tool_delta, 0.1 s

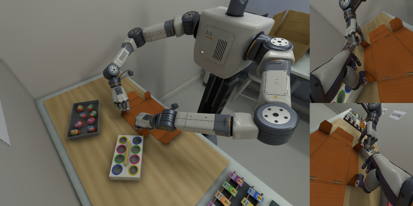R -153 623 556, 9 98 -18, 44 -20 -88, 9, tips 19 31 104, 17 67 107, 6 43 74, -10 40 66, -21 39 60. L -47 623 439, -16 98 11, 82 19 -54, 9, tips 19 -32 104, 17 -67 107, 6 -43 74, -10 -40 66, -21 -39 59. Base. Camera 688, 1 71 70, 100 -2 0

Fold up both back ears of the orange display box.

R504514510493501500505t499495504i500500500m500500500r500499500l499500500 L504486511507500500505t500505504i500500500m500500501r500500501l500499500
